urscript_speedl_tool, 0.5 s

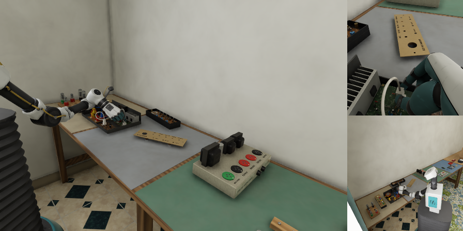R -292 467 1126, 43 82 38, 70 -4 -71, 2, tips 15 34 124, 16 57 126, 7 45 65, -10 42 57, -21 41 52. Base. Camera 522, 2 35 94, 100 -5 0

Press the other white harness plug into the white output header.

speedl(in_tool([-0.003, 0.000, 0.005, 0.00, -0.02, -0.02]), a=5)
rq_move(255)
set_thumb([0.002, 0.016, -0.008])
set_index([0.004, -0.014, -0.006])
set_middle([0.000, 0.000, -0.004])
set_ring([0.001, 0.003, -0.003])
set_little([0.000, 0.000, -0.002])
set_base([0.000, 0.000, 0.000])
